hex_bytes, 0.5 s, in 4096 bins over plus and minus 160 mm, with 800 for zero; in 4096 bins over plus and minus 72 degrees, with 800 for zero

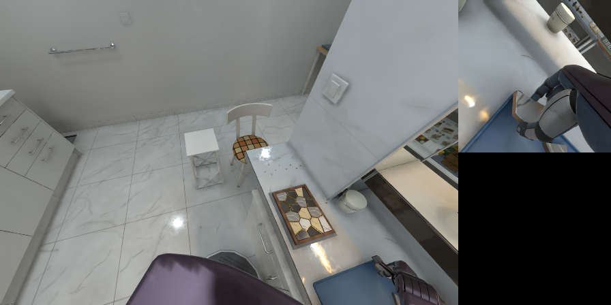R 568 706 10, 3 100 1, 92 -3 39, 20, tips 13 16 104, 13 61 106, 5 37 55, -8 33 50, -18 33 45. Base. Camera 767, 0 79 62, 100 0 0

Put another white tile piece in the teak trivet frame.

C1E7207BA80681942AEF580080080080080080080080D8038008008007FF8077F4800800800
